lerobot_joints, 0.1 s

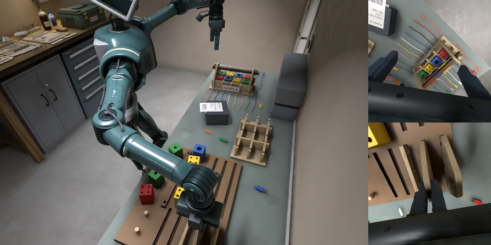R joints 95 93 -99 56 -88 87 -101, 277 -737 970, 0 0 -100, 90 -44 0, 9. L joints 110 28 -86 88 -73 103 -118, 468 110 1163, 0 0 -100, 0 100 0, 110. Torso joints 424. Base. Camera 232 -1022 1599, 4 76 -65, 100 -8 -3
{"right_j1.pos": 95.0, "right_j2.pos": 93.5, "right_j3.pos": -99.1, "right_j4.pos": 56.0, "right_j5.pos": -87.9, "right_j6.pos": 86.5, "right_j7.pos": -101.5, "right_grip.pos": 8, "left_j1.pos": 109.8, "left_j2.pos": 28.3, "left_j3.pos": -86.4, "left_j4.pos": 87.9, "left_j5.pos": -72.6, "left_j6.pos": 103.3, "left_j7.pos": -117.7, "left_grip.pos": 100, "t1.pos": 423.7, "forward.pos": 0.0, "left.pos": 0.0, "turn_left.pos": 0.0}

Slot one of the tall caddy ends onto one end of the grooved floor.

{"right_j1.pos": 95.5, "right_j2.pos": 93.6, "right_j3.pos": -98.2, "right_j4.pos": 56.2, "right_j5.pos": -88.6, "right_j6.pos": 87.5, "right_j7.pos": -101.4, "right_grip.pos": 0, "left_j1.pos": 109.8, "left_j2.pos": 28.3, "left_j3.pos": -86.4, "left_j4.pos": 87.9, "left_j5.pos": -72.6, "left_j6.pos": 103.3, "left_j7.pos": -117.7, "left_grip.pos": 100, "t1.pos": 423.8, "forward.pos": 0.0, "left.pos": 0.0, "turn_left.pos": 0.0}
